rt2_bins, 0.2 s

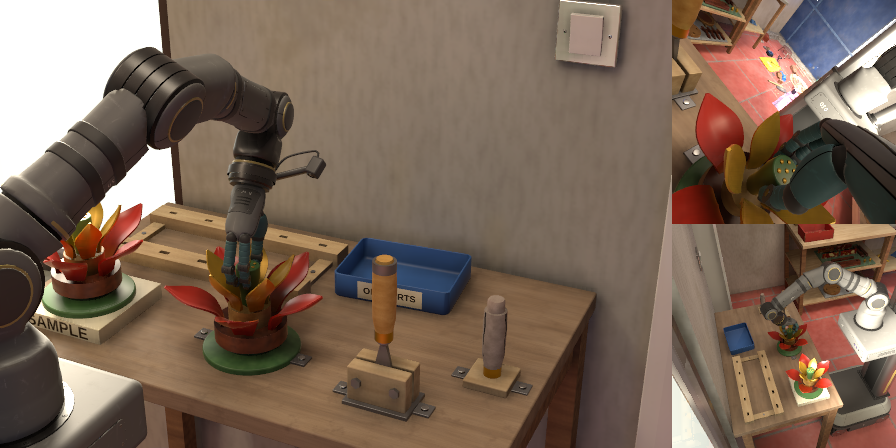R 463 -60 918, 0 0 -100, -99 -12 0, 27, tips 13 19 105, 18 58 106, 3 58 105. Base. Camera -608 -730 1592, 81 40 -43, 44 -90 -1

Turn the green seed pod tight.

0 128 128 128 126 127 198 163 128 126 128 128 129 128 128 129 128 128 128 128
